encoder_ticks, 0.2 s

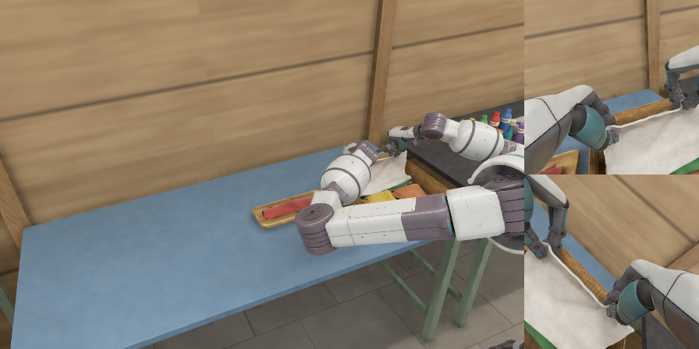R joints 71 33 -52 105 22 -74 40, 810 -76 962, 24 -5 -97, 95 23 22, 0, tips 18 49 153, 31 61 154, 6 63 154. L joints 80 49 -69 108 31 -50 76, 794 115 956, 23 -37 -90, -97 -4 -23, 0, tips 22 -47 153, 30 -66 155, 7 -60 154. Torso joints 485. Base. Camera -440 1015 1898, 78 -30 -55, -38 -92 -4
2859,2419,1451,3243,2302,1210,2499,0,18,49,153,31,61,154,6,63,154,2955,2610,1263,3279,2405,1482,2910,0,22,-47,153,30,-66,155,7,-60,154,485,0,0,2048

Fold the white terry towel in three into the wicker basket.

2862,2417,1452,3232,2315,1215,2489,0,26,82,138,29,40,144,7,51,149,2955,2608,1263,3271,2413,1487,2906,0,26,-82,138,29,-41,144,7,-49,148,485,0,0,2048
